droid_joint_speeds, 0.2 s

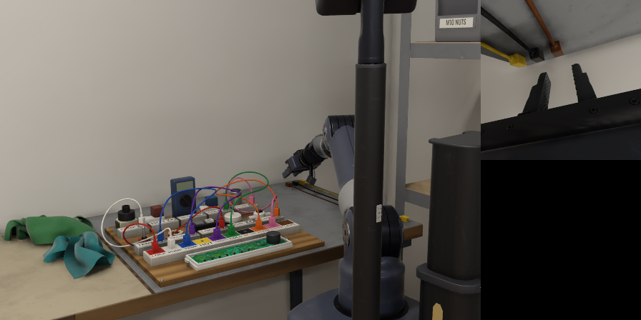R joints 34 68 34 44 33 124, 779 -387 49, 82 -9 -57, 11 99 0, 34. Torso joints 424. Base. Camera -724 911 547, 79 -57 -22, -59 -81 -3

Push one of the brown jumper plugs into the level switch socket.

[-0.03, 0.05, 0.12, 0.16, -0.14, -0.18, 0.79, 0.000, 0.000, 0.000, 0.00]
